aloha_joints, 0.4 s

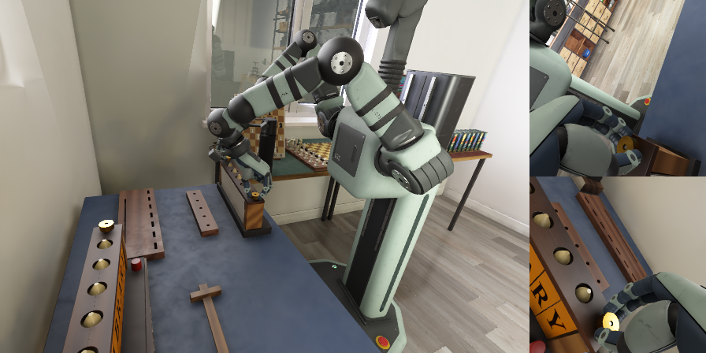R joints 162 26 4 130 5 0 -38, 453 -207 128, 0 0 -100, 91 41 0, 15, tips 13 25 104, 20 52 105, 4 53 105, -9 36 47. L joints 139 -12 19 87 -12 -87 -162, 410 65 129, 0 0 -100, 96 -29 0, 14, tips 15 -26 104, 20 -52 105, 5 -53 105, -9 -36 47. Torso joints 505. Base. Camera 562 669 463, -25 -88 -41, -97 23 10
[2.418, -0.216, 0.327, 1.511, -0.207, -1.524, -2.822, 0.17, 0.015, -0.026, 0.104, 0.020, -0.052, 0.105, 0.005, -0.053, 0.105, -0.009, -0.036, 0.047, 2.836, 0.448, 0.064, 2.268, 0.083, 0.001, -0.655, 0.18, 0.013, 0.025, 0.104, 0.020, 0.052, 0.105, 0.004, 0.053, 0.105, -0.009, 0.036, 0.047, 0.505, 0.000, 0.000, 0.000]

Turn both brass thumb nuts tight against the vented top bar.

[2.415, -0.205, 0.335, 1.513, -0.199, -1.519, -2.806, 0.20, 0.015, -0.025, 0.104, 0.020, -0.053, 0.105, 0.005, -0.054, 0.105, -0.009, -0.035, 0.048, 2.829, 0.457, 0.059, 2.257, 0.072, -0.014, -0.686, 0.21, 0.014, 0.025, 0.104, 0.020, 0.053, 0.105, 0.004, 0.054, 0.105, -0.009, 0.035, 0.047, 0.505, 0.000, 0.000, 0.000]
